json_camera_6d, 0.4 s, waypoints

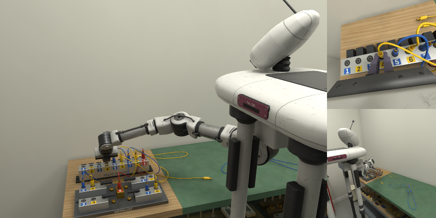R -304 268 1479, -16 53 83, 96 -10 25, 13. Base. Camera 774, -2 -96 -29
{"arm": {"position": [-0.304, 0.268, 1.479], "rotation": [-0.219, -0.841, 0.496, 0.963, -0.104, 0.249], "gripper": 0.013}, "base": [0.000, 0.000, 0.000]}

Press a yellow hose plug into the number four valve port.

{"arm": {"position": [-0.303, 0.283, 1.485], "rotation": [-0.222, -0.836, 0.502, 0.963, -0.107, 0.247], "gripper": 0.000}, "base": [0.000, 0.000, 0.000]}
